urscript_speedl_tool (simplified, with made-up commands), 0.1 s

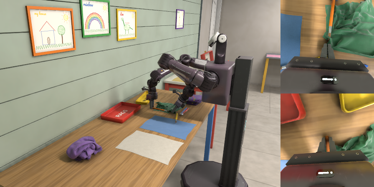R 98 691 1777, 0 100 0, 53 0 85, 12. L 264 682 1669, -45 85 27, 49 -2 87, 2. Base. Camera 1486, 0 31 95, 100 0 0

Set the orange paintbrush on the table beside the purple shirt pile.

right: speedl(in_tool([0.045, 0.000, -0.009, 0.00, 0.00, 0.00]), a=5)
right: rq_move(235)
left: speedl(in_tool([0.000, 0.000, 0.000, 0.00, 0.00, 0.00]), a=5)
left: rq_move(255)
set_base([0.000, 0.000, 0.00])
